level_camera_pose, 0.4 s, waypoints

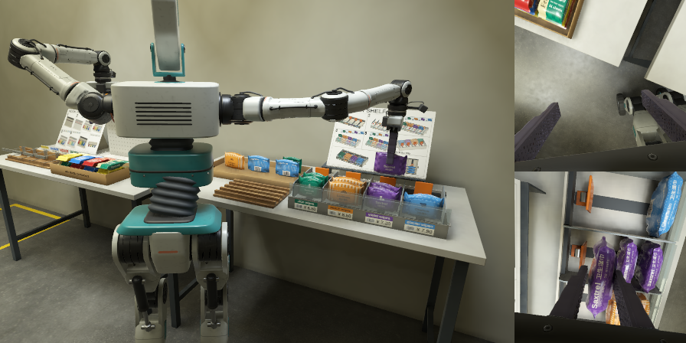R 507 328 1226, 0 100 0, -44 0 -90, 40. L -648 240 1470, 0 100 0, 100 0 8, 128. Base. Camera 531, 0 30 95, 100 -2 0
R627582556500600500456500410040 L338560618500600500600500508128 B500500500

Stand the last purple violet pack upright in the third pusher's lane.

R627597556500600500456500410038
